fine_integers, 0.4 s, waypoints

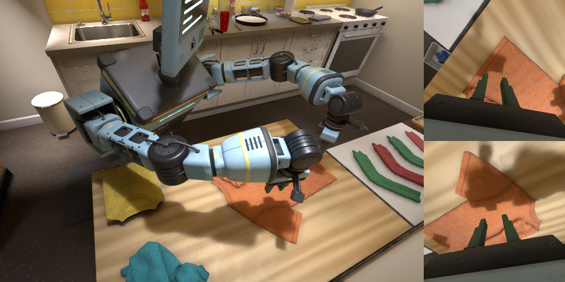R 612 12 107, -14 11 -98, -57 -82 -1, 34. L 656 292 95, 3 1 -100, 12 -99 0, 28. Base. Camera 707 -412 648, -47 56 -68, 74 67 4
61232,1223,10746,-29292,9247,2524,3353,65581,29168,9513,-31304,-1962,-513,2838,0,0,0

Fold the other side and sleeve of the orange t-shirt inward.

65020,366,9640,-25531,15569,3328,3353,68528,28832,8103,-29862,-8463,-1703,2838,-26,6,0
